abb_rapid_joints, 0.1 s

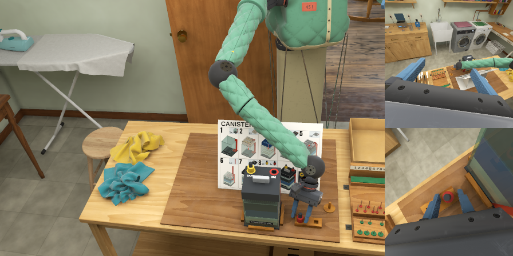R joints 80 30 -110 72 -125 62 97, 983 -260 42, 39 -29 -87, -60 -80 0, 42. L joints 67 39 -26 133 -118 90 26, 665 135 705, 75 -51 -43, -61 -78 -14, 110. Torso joints 811. Base. Camera 1973 -524 1394, -76 -6 -64, 3 99 -14
T_ROB_R: MoveAbsJ [79.6,30.0,-110.3,72.2,-124.8,62.0,96.8], vmax, fine, tool0;
T_ROB_R: g_MoveTo 41.9;
T_ROB_L: MoveAbsJ [66.8,38.6,-25.7,132.8,-118.5,90.0,26.1], vmax, fine, tool0;
T_ROB_L: g_MoveTo 110.0;
Set_torso [810.6];
Set_base [0.0,0.0,0.0];

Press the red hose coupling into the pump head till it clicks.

T_ROB_R: MoveAbsJ [79.6,29.9,-110.3,72.0,-124.7,62.0,96.7], vmax, fine, tool0;
T_ROB_R: g_MoveTo 1.9;
